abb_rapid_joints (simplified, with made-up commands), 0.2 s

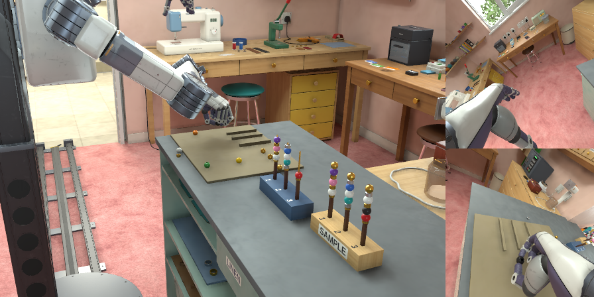R joints 53 7 -81 89 19 -108 111, 519 9 47, 0 0 -100, 78 -63 0, 5, tips 18 32 106, 19 60 108, 7 45 64, -10 41 58, -22 41 53. L joints 79 74 -51 117 69 -96 52, 500 376 384, 0 0 -100, -96 -29 0, 96, tips 15 12 123, 21 -106 124, 4 -106 125, -13 -107 122, -28 -104 102. Torso joints 761. Base. Camera -22 -1452 591, 33 87 -37, 93 -36 0
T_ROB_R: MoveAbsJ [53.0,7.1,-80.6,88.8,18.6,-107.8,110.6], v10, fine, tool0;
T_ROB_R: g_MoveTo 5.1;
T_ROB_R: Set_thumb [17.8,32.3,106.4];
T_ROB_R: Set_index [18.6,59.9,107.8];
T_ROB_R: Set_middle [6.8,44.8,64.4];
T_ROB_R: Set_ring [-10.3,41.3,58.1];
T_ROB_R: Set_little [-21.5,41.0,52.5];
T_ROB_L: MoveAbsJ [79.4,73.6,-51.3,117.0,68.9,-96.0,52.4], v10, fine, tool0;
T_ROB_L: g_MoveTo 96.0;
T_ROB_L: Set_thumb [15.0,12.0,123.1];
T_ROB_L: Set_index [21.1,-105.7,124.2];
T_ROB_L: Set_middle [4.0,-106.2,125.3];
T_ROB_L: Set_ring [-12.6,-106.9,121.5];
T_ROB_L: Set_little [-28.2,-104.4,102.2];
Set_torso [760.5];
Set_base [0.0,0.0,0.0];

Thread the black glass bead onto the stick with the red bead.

T_ROB_R: MoveAbsJ [54.4,16.6,-78.9,99.4,21.0,-108.6,107.6], v300, fine, tool0;
T_ROB_R: g_MoveTo 0.0;
T_ROB_R: Set_thumb [17.6,33.9,105.1];
T_ROB_R: Set_index [19.1,56.0,106.3];
T_ROB_R: Set_middle [6.8,44.3,64.8];
T_ROB_R: Set_ring [-10.1,42.2,57.2];
T_ROB_R: Set_little [-21.2,41.1,52.4];
T_ROB_L: MoveAbsJ [79.4,73.6,-51.3,117.1,68.9,-96.0,52.5], v10, fine, tool0;
Set_base [0.0,0.1,0.0];
